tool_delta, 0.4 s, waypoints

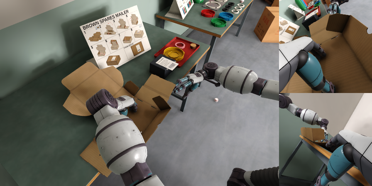R 236 793 726, -67 63 -40, -54 -78 -32, 119, tips 21 -14 152, 30 130 154, 6 130 154. L -60 739 518, 4 100 -1, -46 1 -89, 98, tips 21 1 153, 30 -117 155, 6 -117 153. Base. Camera 1540, 0 74 68, 100 0 0

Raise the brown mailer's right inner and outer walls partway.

R495564484504501500499t500500500i500500500m500501501 L502503512496502500501t500500501i500500500m500500501 B500500500
